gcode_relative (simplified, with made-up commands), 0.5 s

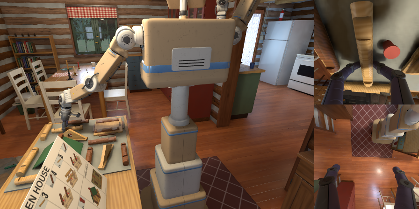R 284 -376 539, 0 0 -100, 0 100 0, 126, tips 0 -74 146, 0 74 147. L 245 713 29, 13 26 -96, -99 3 -12, 24, tips 0 21 146, 0 -20 146. Base. Camera -867 344 635, 89 -21 -40, -24 -97 -1

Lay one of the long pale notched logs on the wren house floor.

T1 G91 G1 X-0.1 Y0.3 Z0.1
T2 G91 G1 X0.8 Y-0.5 Z12.1 A-0.1 B0.1 C0.5 S8.9
T2 M100 (thumb) 0.0 -1.8 -0.4
